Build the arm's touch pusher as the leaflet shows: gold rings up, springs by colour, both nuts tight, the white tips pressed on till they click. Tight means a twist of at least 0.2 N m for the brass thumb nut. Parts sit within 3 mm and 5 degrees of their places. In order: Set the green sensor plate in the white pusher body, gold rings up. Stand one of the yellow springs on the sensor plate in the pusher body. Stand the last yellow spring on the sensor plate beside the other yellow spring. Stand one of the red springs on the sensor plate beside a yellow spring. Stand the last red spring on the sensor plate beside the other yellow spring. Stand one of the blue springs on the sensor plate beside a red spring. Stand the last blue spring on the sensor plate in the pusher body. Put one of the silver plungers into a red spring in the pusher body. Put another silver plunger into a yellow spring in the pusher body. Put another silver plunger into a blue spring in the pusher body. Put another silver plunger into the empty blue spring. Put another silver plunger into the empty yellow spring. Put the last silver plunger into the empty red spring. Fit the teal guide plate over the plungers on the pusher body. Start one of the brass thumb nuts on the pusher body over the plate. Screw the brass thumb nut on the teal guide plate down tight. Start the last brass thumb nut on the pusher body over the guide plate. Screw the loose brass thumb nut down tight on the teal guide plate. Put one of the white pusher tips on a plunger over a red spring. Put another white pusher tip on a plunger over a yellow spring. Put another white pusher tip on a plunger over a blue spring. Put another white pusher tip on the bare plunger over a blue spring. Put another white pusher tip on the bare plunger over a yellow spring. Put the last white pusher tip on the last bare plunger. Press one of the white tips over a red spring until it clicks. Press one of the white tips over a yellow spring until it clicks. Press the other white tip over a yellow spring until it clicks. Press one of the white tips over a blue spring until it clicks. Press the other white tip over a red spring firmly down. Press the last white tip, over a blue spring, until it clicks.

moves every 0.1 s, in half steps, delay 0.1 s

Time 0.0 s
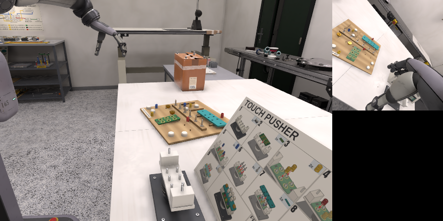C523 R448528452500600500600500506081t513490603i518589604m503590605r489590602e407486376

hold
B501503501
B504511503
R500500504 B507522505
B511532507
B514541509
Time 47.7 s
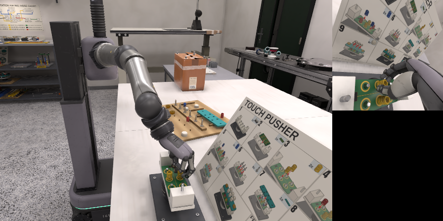C523 R510595369501600500585500447015t512525605i520551605m505554605r491536547e463531447

Ri500503500r500499503
Ri500503500m500501500r500498505
Rr500498505
Rr500499505
hold
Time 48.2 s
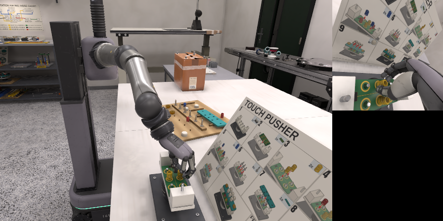C523 R510595369501600500585500447018t512524605i520555605m505555605r491534552e463531447

R499496504
R499482503
R502466506e496478501
R511452524500498500500t500499500
R521448548
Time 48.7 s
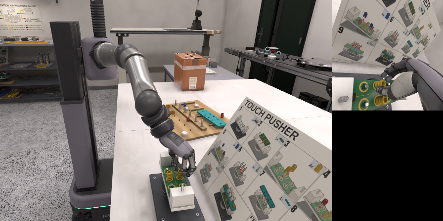C523 R511592370501600500585500447018t512524605i520555605m505555605r491533555e464527447

R535462579500496500500
R545482601501494502500
R549500614501494502500
R553506617501494502500
R553508619500494500500e522448560
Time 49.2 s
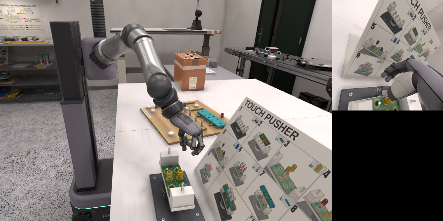C523 R520587389500600500586500450019t512523605i520555605m505555605r491533555e472509461

R554508621500494500500e516454556
R553508619500494500500
R553508619500494500500
R555508618500494500500
R555508618500494500500e520482555
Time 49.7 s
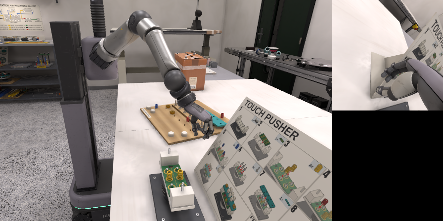C523 R532589415501600500589499454019t512523605i520555605m505555605r491533555e475501474

R553508617501494502500e520486555
R553508617500494500500e520492556
R553508617500492500500e522498562
R553508619e526504567
R553508619502494499500
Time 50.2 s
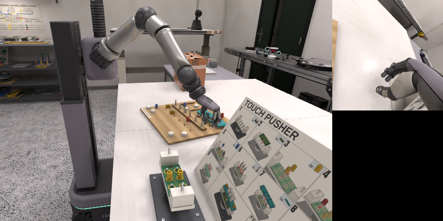C523 R544591442500600499591500458019t512523605i520555605m505555605r491533555e480499488

R555508618502494499500
R554508616500494500500
R553508619500494500500
R553508619500494500500
R553508619500494500500
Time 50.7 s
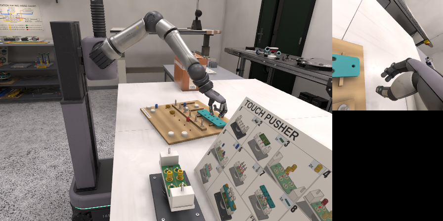C523 R556593468500600500593500462019t512523605i520555605m505555605r491533555e486504510

R554508616500494500500e510550592
R553508617500494500500
R551508613502494499500
R547510607502494499500
R535520581
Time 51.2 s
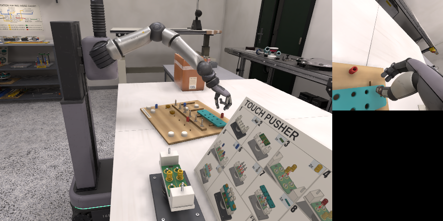C523 R569595494500600500594500466019t512523605i520555605m505555605r491533555e487517529

R521528552
R509522524499498498500
hold
hold
R498498501
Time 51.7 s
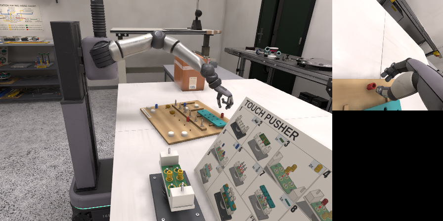C523 R573600503500600500595500468019t512523605i520555605m505555605r491533555e487523532

hold
hold
hold
R497498499
hold
hold
R498496501
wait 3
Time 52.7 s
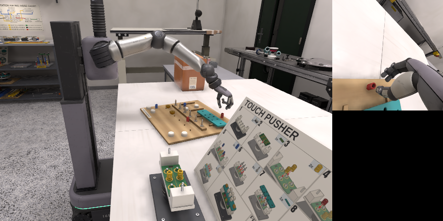C523 R573600503500600500595500468019t512523605i520555605m505555605r491533555e487522532

R496520501t500497500i500504500m500503500
R496542501
R496554501
R498548501
R496532501
R498514501500500500500
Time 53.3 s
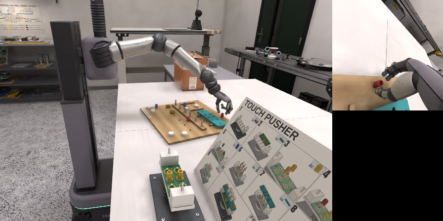C523 R572609503500600500595500468025t512520605i520559605m505558605r491533555e489528531

hold
hold
hold
Rt501507500i500494500m500495500
hold
Ri500494500m500495500
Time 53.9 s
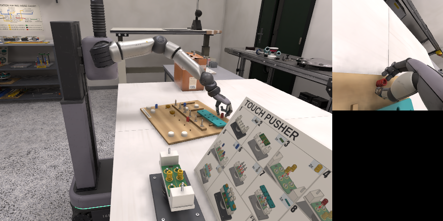C523 R572610503500600500595500468020t512523605i520556606m505556605r491533555e489528531

Rt500504500i500495500m500495500
Rt500504498i499497499m500498499
Rt500509497i499496498m500497498r500500498
R498488501
R498474501m500497499r500500497
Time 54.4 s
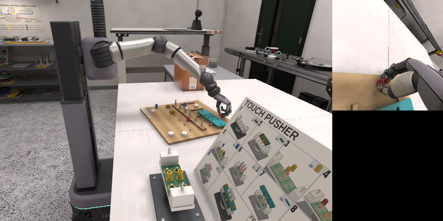C523 R572610503500600500595500468009t513529604i520550605m505552604r491534554e489528531

R495454491e493466498
R489438474500502500500m500496499r500500498e491452493
R479438446i499497500r500500498e493442475
R470450417500504500500r500500498e498442454
R463466396500506500500e502444435
